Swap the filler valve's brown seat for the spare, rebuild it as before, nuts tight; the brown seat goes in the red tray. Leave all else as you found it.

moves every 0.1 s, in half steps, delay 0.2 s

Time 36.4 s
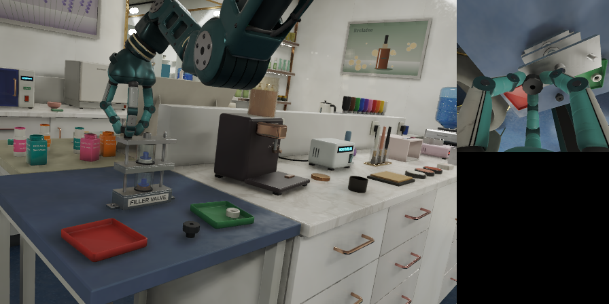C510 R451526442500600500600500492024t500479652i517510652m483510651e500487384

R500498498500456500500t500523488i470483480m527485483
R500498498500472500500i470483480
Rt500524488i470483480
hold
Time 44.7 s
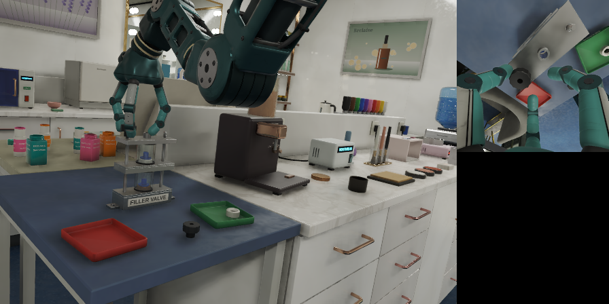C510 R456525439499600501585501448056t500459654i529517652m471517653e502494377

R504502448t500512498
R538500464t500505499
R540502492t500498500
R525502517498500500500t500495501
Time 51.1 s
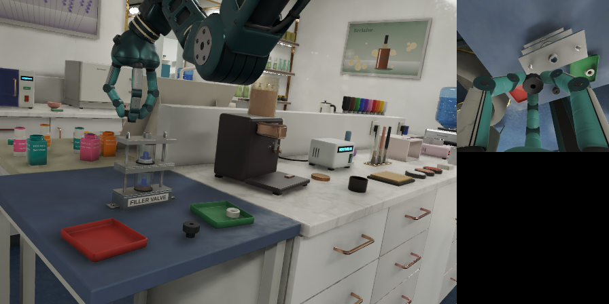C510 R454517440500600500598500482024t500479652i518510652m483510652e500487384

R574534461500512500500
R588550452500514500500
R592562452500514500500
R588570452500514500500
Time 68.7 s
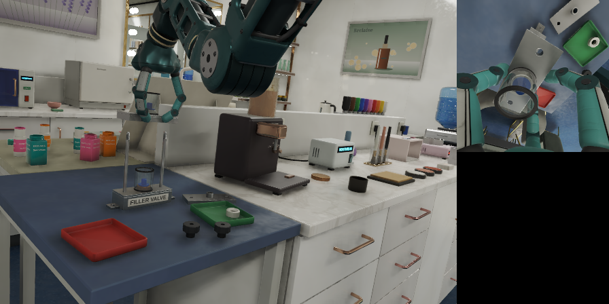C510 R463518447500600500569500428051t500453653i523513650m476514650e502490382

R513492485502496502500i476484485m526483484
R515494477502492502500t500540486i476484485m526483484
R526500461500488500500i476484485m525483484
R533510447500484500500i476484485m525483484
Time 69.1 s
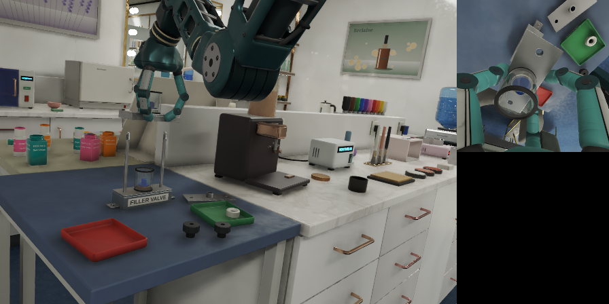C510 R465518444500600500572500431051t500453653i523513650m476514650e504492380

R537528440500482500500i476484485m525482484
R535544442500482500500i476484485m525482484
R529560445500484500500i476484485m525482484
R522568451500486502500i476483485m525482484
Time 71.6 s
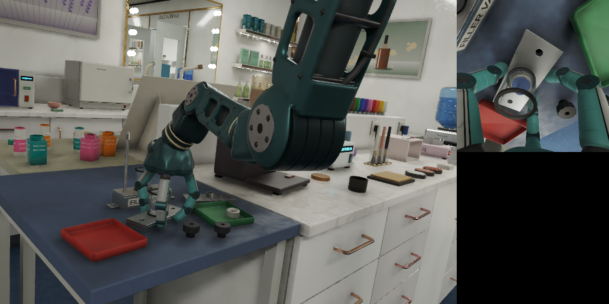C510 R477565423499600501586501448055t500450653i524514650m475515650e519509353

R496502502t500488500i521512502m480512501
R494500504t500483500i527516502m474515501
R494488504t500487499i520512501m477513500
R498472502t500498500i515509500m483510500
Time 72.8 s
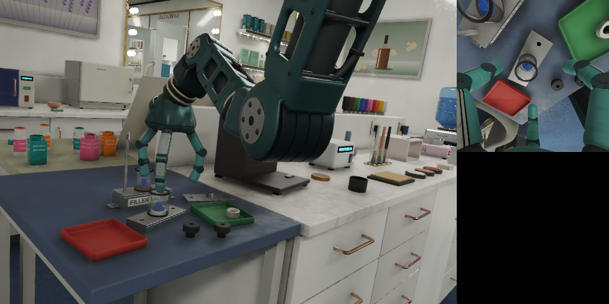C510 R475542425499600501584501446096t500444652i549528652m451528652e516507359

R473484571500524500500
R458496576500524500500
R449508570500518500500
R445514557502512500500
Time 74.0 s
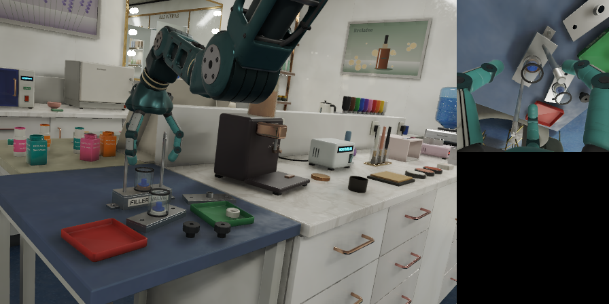C510 R460540450500600500569500428096t500444652i549528652m451528652e503492379

R502508500t500499500i497498500m502499500
R502516500t500501500i495497500m504498500
R502520500t500502500m504498500
R500520500t500504500i495497500m504497500
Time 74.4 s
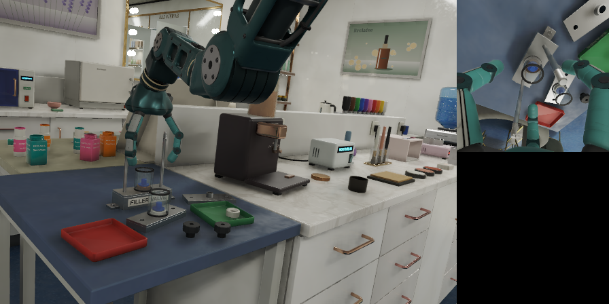C510 R460542450500600500569500428094t500443652i547527652m452528652e503493379

R500520500t500505500i496497500m504497500
R500520500t500505500i496497500m504497500
R500520500t500505500i496498500m504497500
R500518500t500505500i496498500m504498500
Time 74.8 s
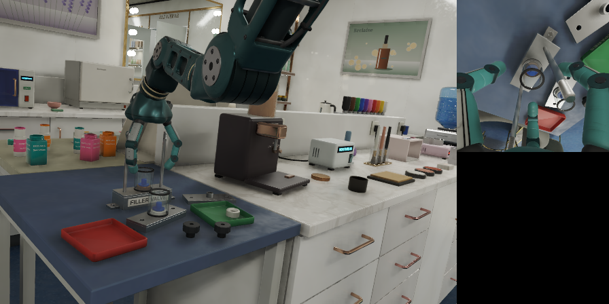C510 R460546450500600500569500428082t500449652i541524652m457525652e503493379

R500514500t500505500i496498500m504497500
R500512500t500505500i496498500m504497500
R500510500t500505500i496498500m504497500
R500508500500502500500t500505500i496498500m504497500
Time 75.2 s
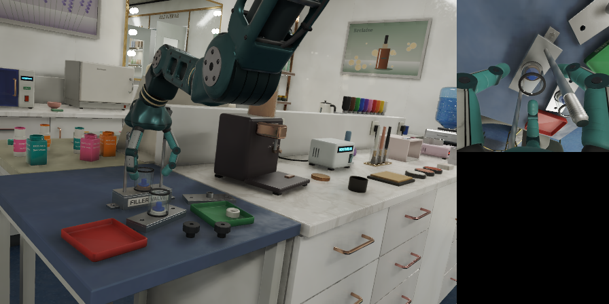C510 R460549450500600500569500428073t500454652i538522652m461523653e504493379

Rt500505500i496498500m504497500
Rt500505500i496498500m504497500
Rt500505500i496498500m505497500
Rt500505500i496498500m505497500
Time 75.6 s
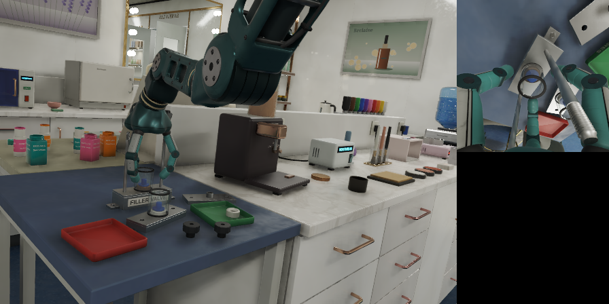C510 R460551450500600500569500427061t500461652i533519652m466519653e504493379

Rt500505500i496498500m505497500
Rt500505500i496498500m505497500
Rt500505500i496498500m505497500
Rt500505500i496498500m505497500
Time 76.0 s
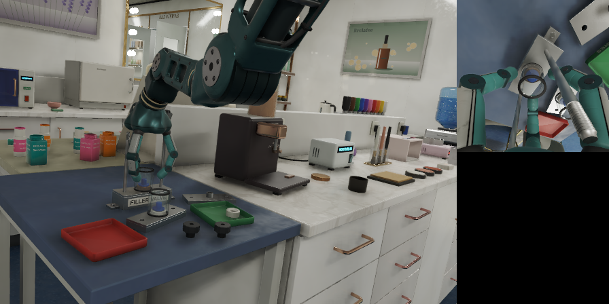C510 R460551450500600500569500427049t500467652i529516652m472516653e503493379

Rt500505500i496498500m505497500
Rt500505500i496498500m505497500
Rt500501500i496498500m501500500
Ri499499500
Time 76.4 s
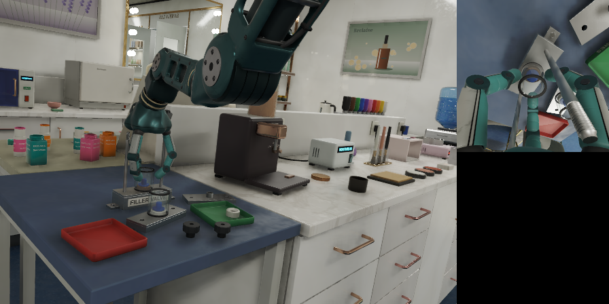C510 R460551450500600500569500427039t500472653i524514653m477514653e504493379

R500496500t500506498i494497498m508496497
R500490500t500511496i489494495m514492494
R500478500
R500468500i489494495
R500456500
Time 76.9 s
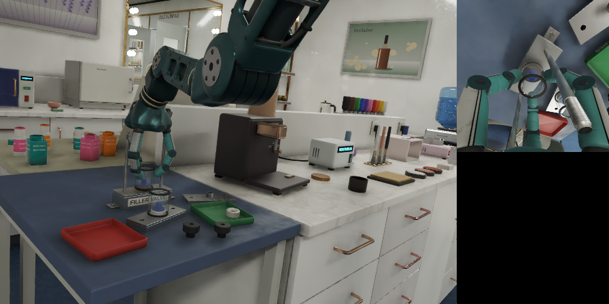C510 R460548450500600500569500427036t500473652i523513652m478513652e504493379

R500446500
R498430498i490494496
R498418496500498500500
R494408494t500510496i489494495m513492494
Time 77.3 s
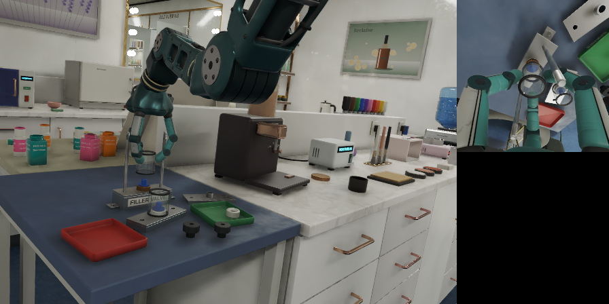C510 R460537450500600500569500427036t500473652i523513652m478513652e503492380

R492408490498496500500t500512496i487493495m515491494
R483412479498492500500t500513495i486492494m516490492
R474426465500488500500t500514495i485491493m517490492
R457458444500480498500t500512496i487492495m514491494
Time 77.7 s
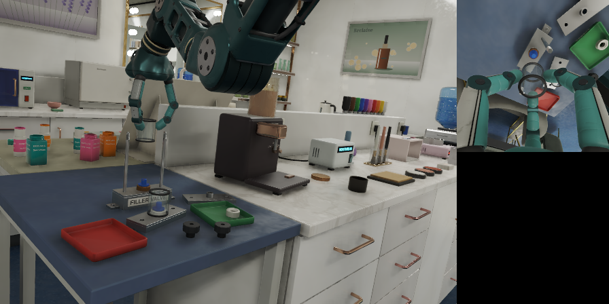C510 R458518447500600500571500430036t500473652i523513652m478513652e500489383

R441492425498474498500t500513495i486492494m516490493
R430518413498470500500t500512496i487492495m514491494
R430534415500470500500t500510497i490494496m511493495
R439556429500474500500m511493495
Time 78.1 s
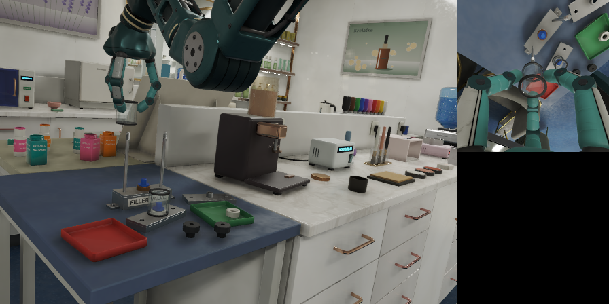C510 R449514435500600500580500440036t500473652i523513652m478513652e496489380

R453576446498480500500m511492495
R472592467498488502500t500511496i489493495m512492494
R485598483500494502500m512492494
R496598494t500512495i487492494m514491493
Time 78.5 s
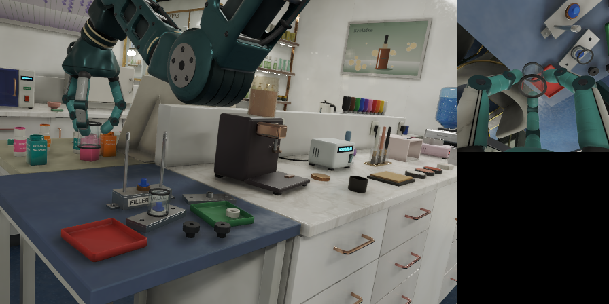C510 R437529421501600500590499456036t500473653i523513652m478513653e494495368

R498596498t500513494i486491493m515490492
R500592500t500514494i485491493m516490492
R500582500i485491493m516490492
R502560500i485491493m516490492
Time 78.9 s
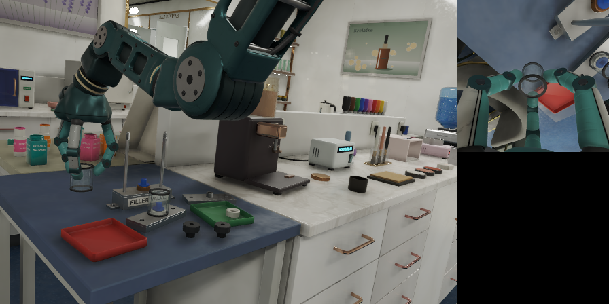C510 R436549420500600500590500457036t500473652i523513652m478513652e497498365

R502538500
R500518500t500511496i488492495m513491494
Rt500509497i490494496m511492495
Rm511492495
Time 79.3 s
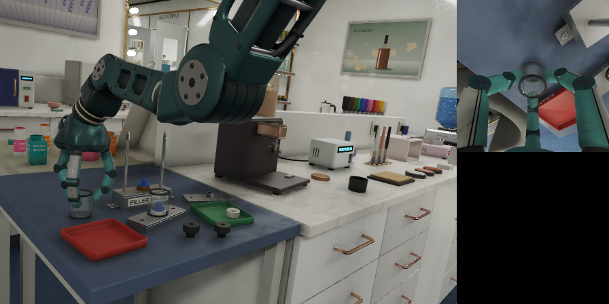C510 R436559420500600500590500457036t500473652i523513652m478513652e497499365

Rm511492495
Rt500507498i492495497m508494497
Rt500503499i497498499m503498499
R500502500t500499500i501500500m499500500
Rt500499500i501501500
Rt500498500i502501500m499501500
Rt500498500i502501500m498501500
Rt500495500i504502500m494503500
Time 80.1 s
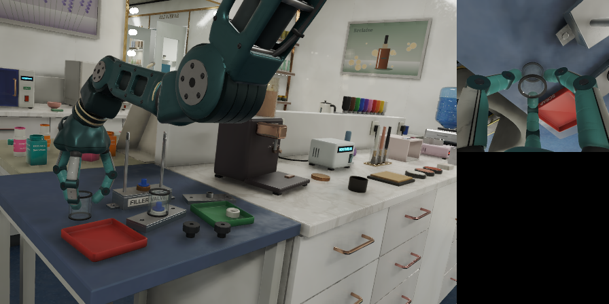C510 R436559420500600500590500457039t500471653i524514652m477514653e497499365

hold
R500498500
R500488500
R500474500
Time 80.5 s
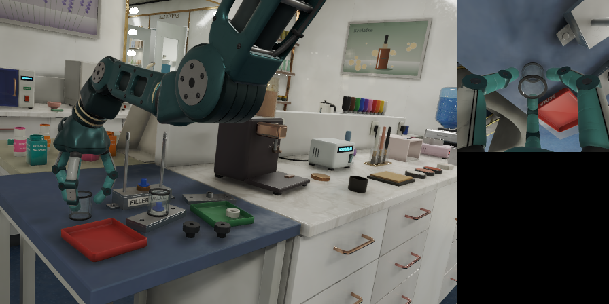C510 R436559420500600500590500457049t500467653i528516652m472516653e497499365

R500460500
R502450500
R510436506500502500500
R519426513500504500500
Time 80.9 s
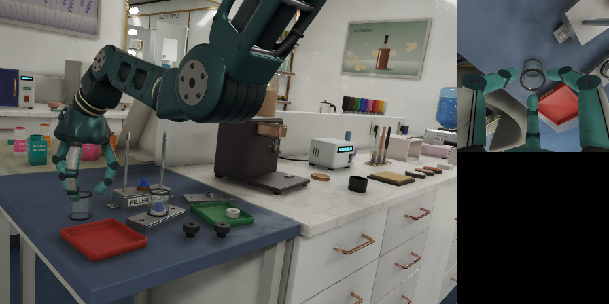C510 R436553420500600500590500457050t500466653i528516652m471517653e498499365

R531418522500506500500i501500500
R543418530500510498500
R552418543498514498500
R558420553498518500500
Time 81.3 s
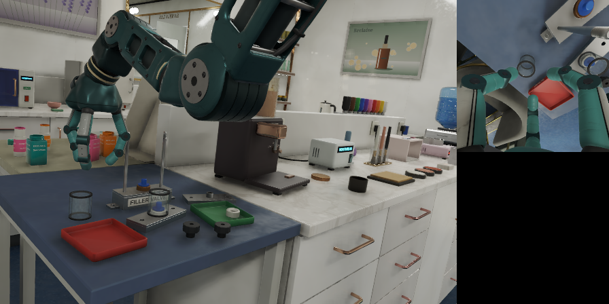C510 R442535424500600501588501452051t500466653i529517652m471517653e498498368

R557430565500522500500
R551444572500526500500
R544474576500526498500
R535508568500524498500
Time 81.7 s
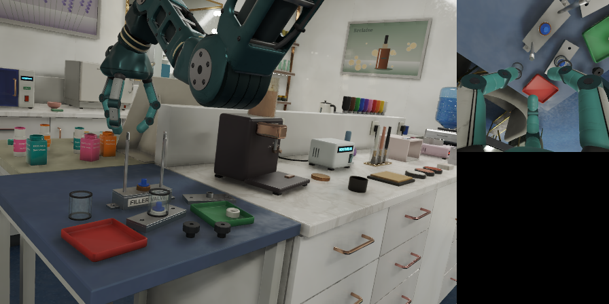C510 R452522435499600500581501441051t500466653i529517652m471517653e500495374

R524546549500518500500
R515572531500512500500
R507586516500508500500
R506588508
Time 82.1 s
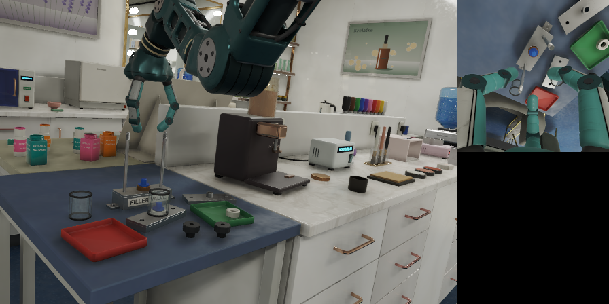C510 R459528448500600499571500429051t500466653i529517652m471517653e502491381

R504578504502502500500
R500562502
R500534500
R500512498
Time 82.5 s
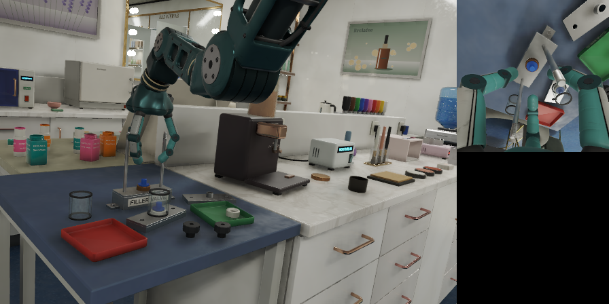C510 R460544450500600500569500428051t500466653i529517652m471517653e503493379

R500500500
hold
R500500500t500503500i498499500m503498500
R500506500t500506500i496498500m505497500
R498514500
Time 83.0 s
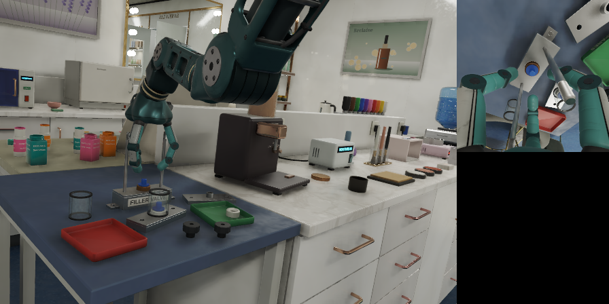C510 R460546450500600500569500428051t500466653i529517652m471517653e504493379

R498520500t500505500i496498500m505497500
R498520500t500505500i496498500m505497500
R500520500t500505500i496498500m505497500
R500520500t500505500i496498500m505497500
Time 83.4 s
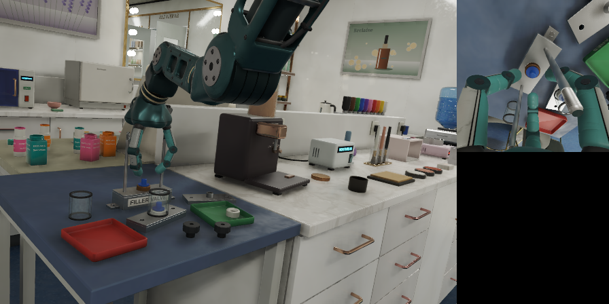C510 R460549450500600500569500428039t500473653i525514652m476514653e503493379

R500518500t500505500i496498500m505497500
R500514500t500505500i496498500m505497500
R500510500t500505500i496498500m505497500
R500508500t500505500i496498500m505497500
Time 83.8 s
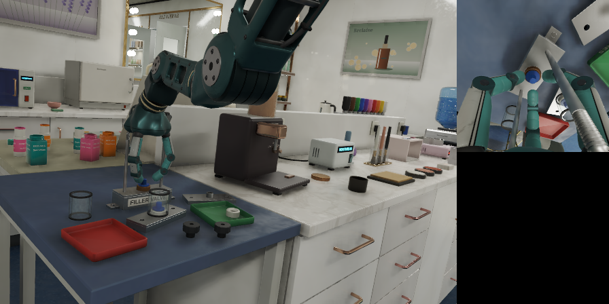C510 R460553450500600500569500428027t500479653i521512652m482510653e503493379

Rt500505500i496498500m505497500
R500502500t500505500i496498500m505497500
Rt500505500i496498500m505497500
Rt500505500i496498500m506497499
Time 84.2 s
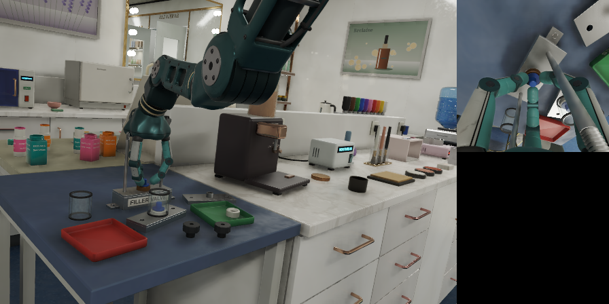C510 R460554450500600500569500428017t500484653i517510652m487508653e503493379

Rt500501500i496498500m501499499
Ri496497500
Ri498499500
Rt500509496i493496496m511494495
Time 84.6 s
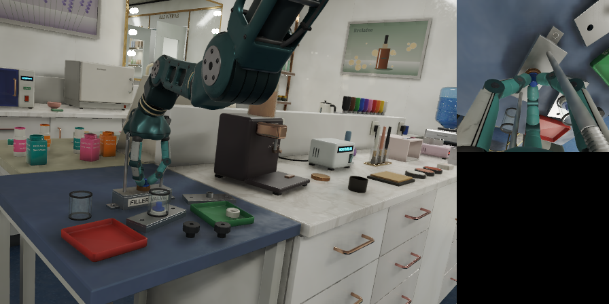C510 R460554450500600500569500428010t500488653i513507653m489506654e503493379

R500494500t500514494i488493492m517490491
R500488500t500514493i486492490m518489489
R500474500
R504464500i488493493
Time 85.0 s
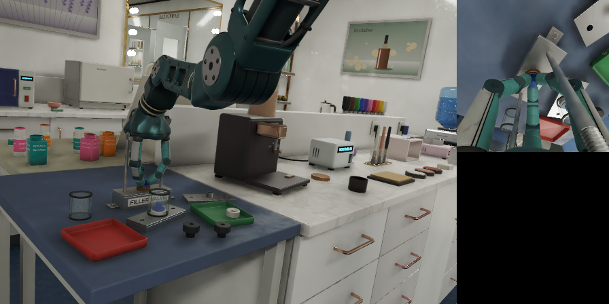C510 R460553450500600500569500428007t500489653i511506652m489506654e503493379

R514458493500496500500
R527460483500492500500
R539474476500488500500t500513493i487492493m517490489
R551492470500486500500t500515492i485491491m519489488
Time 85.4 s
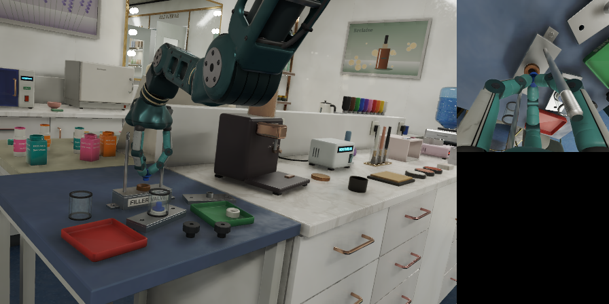C510 R462546449500600500570500429006t500490653i511506651m490506653e505495377

R568506467500486500500t500516491i483490489m521488486
R582512466498486500500t500513493i488493493m516490490
R597520475498494500500
R609524485500502498500
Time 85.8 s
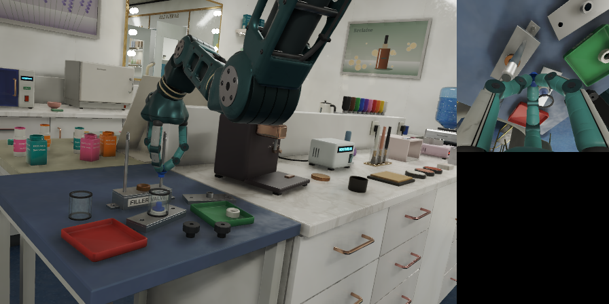C510 R474545443500600501577501436006t500490653i511506651m491505653e514501370

R614526493500510498500
R608524501498514500500
R590522504498516500500
R568520505500512500500i488492493
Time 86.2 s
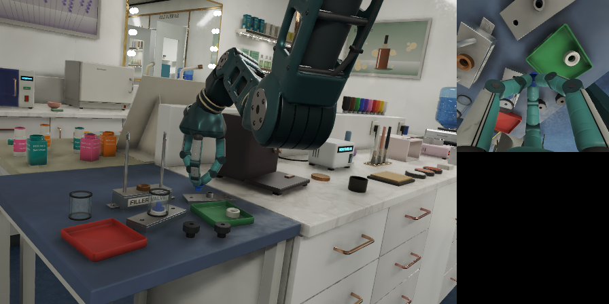C510 R493549440500600501576501435006t500490653i511506652m490506653e522505365

R546520504500508498500
R530522503500506498500
R516516501
hold
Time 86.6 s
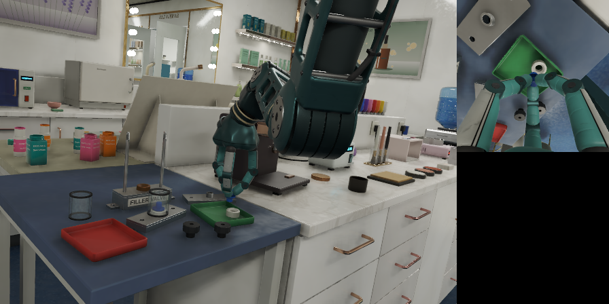C510 R509554441500600500570500428006t500490653i511506652m490506653e527506363

hold
Ri489492494m515490491
R498502500i489492494m515490491
R498510500i489492494m515490491
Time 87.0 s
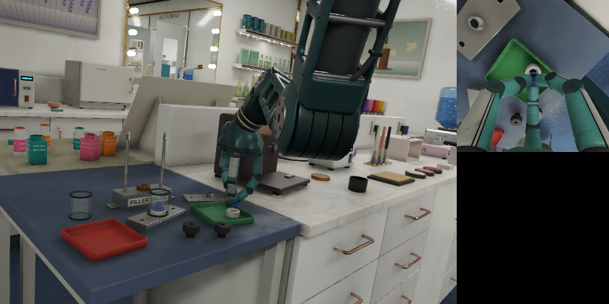C510 R511555441500600500569500428006t500490653i511506652m490506653e527506363

R498518500i489492493m515490490
R498522500i489492493m515490490
R498522502i489492493m515490490
R500516500i489492494m515490491
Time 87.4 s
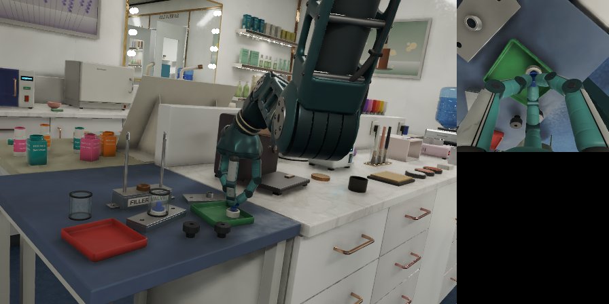C510 R510558441500600500569500428006t500490653i511506652m490506653e527506362

Ri489492494m515490491
Rt500514492i488491492m516490490
R500502500t500516491i486490491m518489489
Rt500517490i484489489m520488487
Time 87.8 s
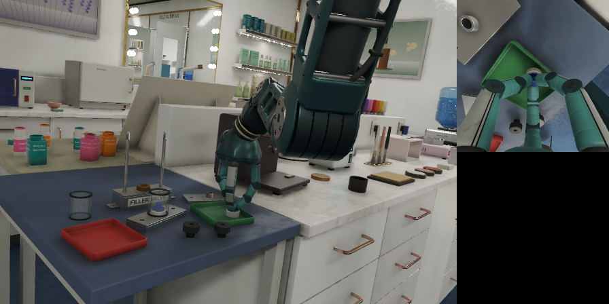C510 R510560441500600500569500428006t500490653i511506652m491505653e527506362

Rt500518490i483488489m521487486
Ri483488489m520487486
Rt500518489i483488489m520487486
Rt500510494i491493494m512493493
R500504500t500501500i499499500m501499500
Rt500499500i501500500m499500500
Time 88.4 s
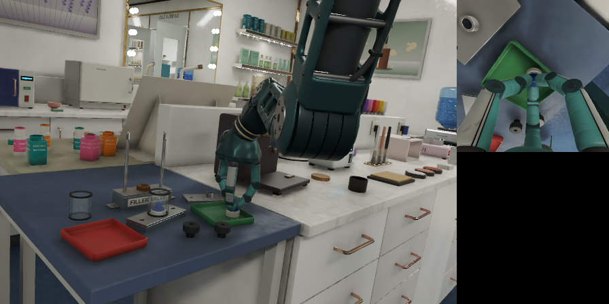C510 R510560441500600500569500428006t500490652i511506652m491505653e527506362

Rt500498500i501501500m499501500
Rt500498499i502501499m498501499
Rt500498500i502501500m498501500
Rt500492500i508505500m491505500
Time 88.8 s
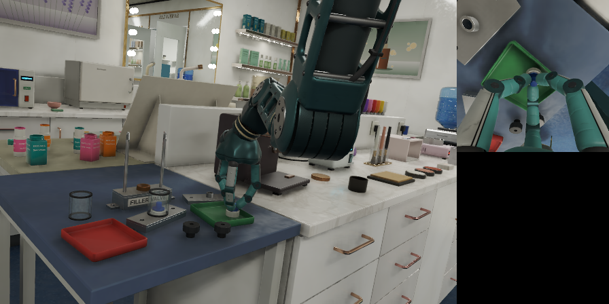C510 R510560441500600500569500428010t500487653i513507652m490506653e527506363

Rt500490500i512507501m487507500
R500494498
R500478500i503502501m496503500
R500472500i498499500
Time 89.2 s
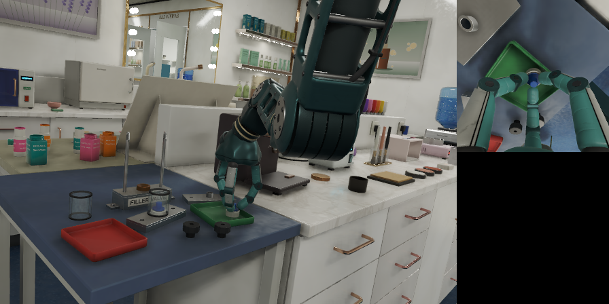C510 R510561441500600500569500428028t500479653i521512652m481511652e527507362

R500482500m502499500
hold
hold
hold
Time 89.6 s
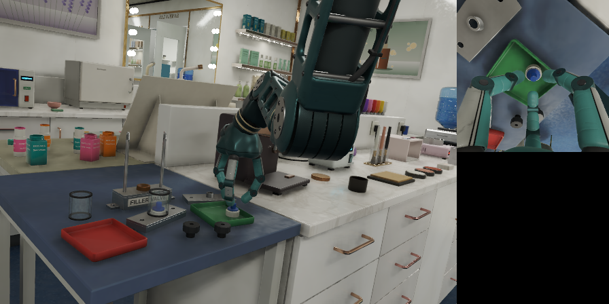C510 R510557441500600500569500428032t500477652i521512652m479512652e527506363

Rt500493503i506503503m494504503
Rt500474506i522513506m478513506
Rt500454503i540523503m460523503
Rt500451498i545526498m455526498
Rt500465495i534519495m466520495
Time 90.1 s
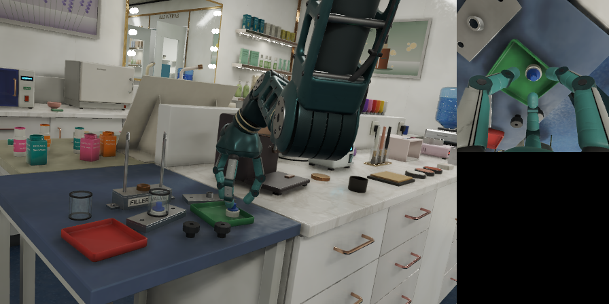C510 R510557441500600500569500428059t500461657i532519657m468519657e527506363

Rt500479495
Ri507504497
hold
hold
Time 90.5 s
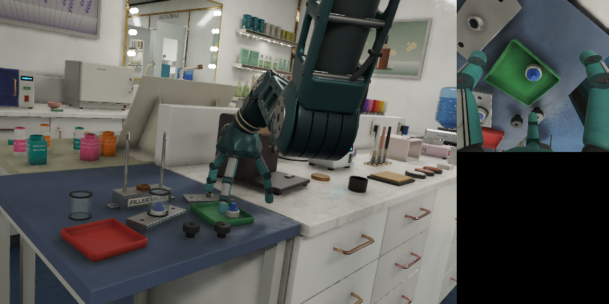C510 R510557441500600500569500428148t500415653i572542653m428542653e527506363

R484492495500498500500t500506500i498499499m502499499
R466484490500496500500t500514500i493496500m507496499
R451478488500494500500i490494500m510494500
R443474487500492500500t500510500i490494500m510494500
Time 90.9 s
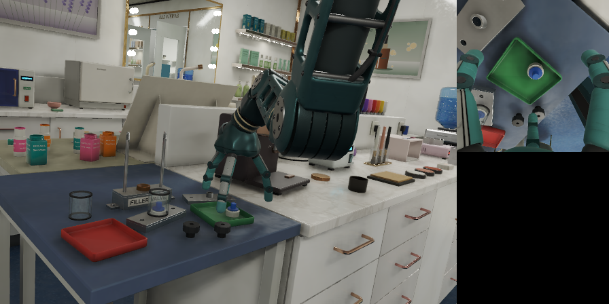C510 R508555440500600500570500428148t500417653i571541652m429541653e527506363

R435470487500492500500t500506500i490494500m510494500
R427470486500492500500t500505500i490494500m510494500
R422474492500492500500t500505500i490494500m510494500
R420476500t500506500i490494500m510494500
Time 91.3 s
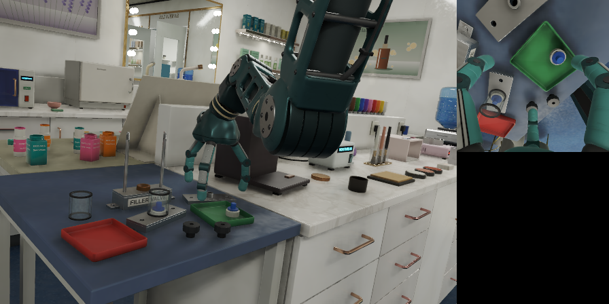C510 R494549437500600501574500433117t500432653i557533653m443533653e522506363

R422482508t500507500i490494500m510494500
R423490516t500508500i490494500m510494500
R425498526500504502500t500508500i490494500m510494500
R430502535500508502500t500508500i490494495m510494495
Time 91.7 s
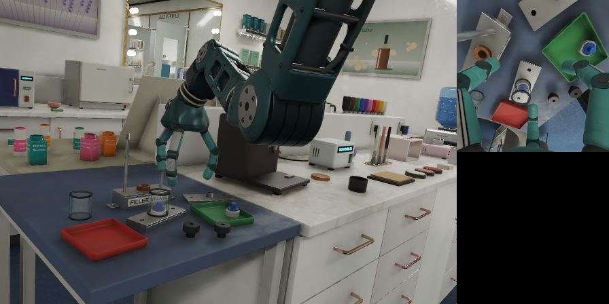C510 R479546438501600500575500434097t500438653i547527653m453527653e517504366

R442506535500508500500t500509499i490494490m510494490
R458510532500508500500t500508500i490494486m510494487
R469514527500506500500t500511496i490494488m510494488
R475514521502506502500t500512492i492495493m509495493
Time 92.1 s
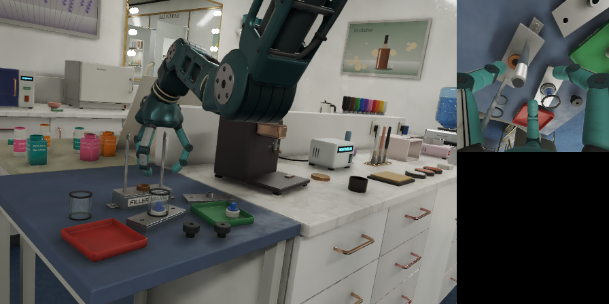C510 R466546445501600500572499431069t500449652i534519646m466519646e508498373

R479514517502504502500t500511489i497498497m503498496
R483516513502504500500t500512488i497498499m502499499
Rt500511492m501499500
R496504502t500506500i496498499m504498499
